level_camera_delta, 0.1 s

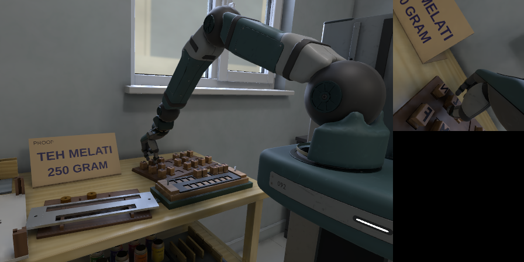R -162 322 977, 11 99 12, -74 0 67, 17, tips 15 24 124, 15 69 125, 7 43 74. Base. Camera 365, 1 20 98, 100 -5 0

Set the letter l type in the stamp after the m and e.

R501507501500500500494t500504500i500496500m500500501 B500500500
